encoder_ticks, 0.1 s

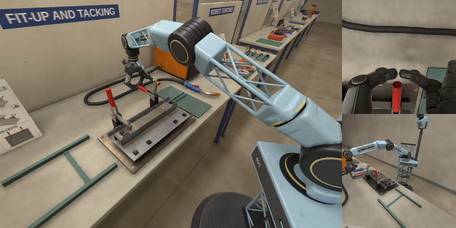R joints 31 66 -24 46 23 72 76, 760 -587 904, -1 0 -100, -58 -82 1, 3, tips 0 -16 158, 30 122 159, 0 10 160, -30 122 160. Torso joints 477. Base. Camera 472 284 1433, 4 -77 -64, -99 -10 5
2400,2794,1774,2575,2304,2865,2916,3,0,-16,158,30,122,159,0,10,160,-30,122,160,477,0,0,2048

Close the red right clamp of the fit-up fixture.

2400,2794,1774,2577,2304,2864,2916,0,0,-12,157,30,125,157,0,9,160,-30,125,157,477,0,0,2048
